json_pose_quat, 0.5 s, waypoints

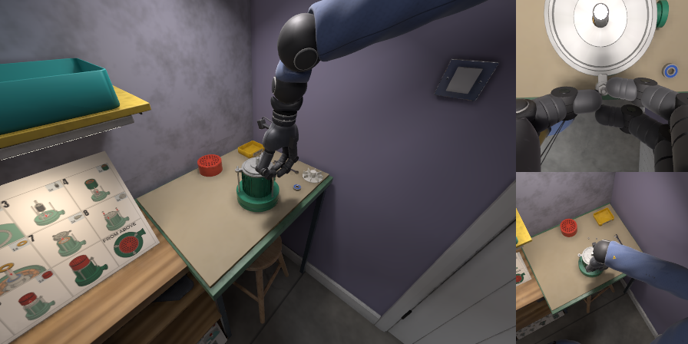R 623 -142 161, 7 6 -100, 54 -84 -1, 0, tips 0 -12 159, 15 13 161, -15 4 157. Base. Head -8 36. Camera 141 -18 534, 80 -12 -59, -15 -99 0
{"arm": {"position": [0.623, -0.142, 0.161], "rotation": [0.018, -0.958, -0.281, -0.043], "gripper": 0.000, "thumb": [0.000, -0.012, 0.159], "index": [0.015, 0.013, 0.161], "middle": [-0.015, 0.004, 0.157]}, "base": [0.000, 0.000, 0.000], "head": [-0.147, 0.632]}

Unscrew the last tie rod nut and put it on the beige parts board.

{"arm": {"position": [0.625, -0.144, 0.160], "rotation": [0.007, -0.883, -0.467, -0.046], "thumb": [0.000, -0.005, 0.155], "index": [0.015, 0.004, 0.157], "middle": [-0.015, 0.003, 0.157]}, "head": [-0.145, 0.632]}
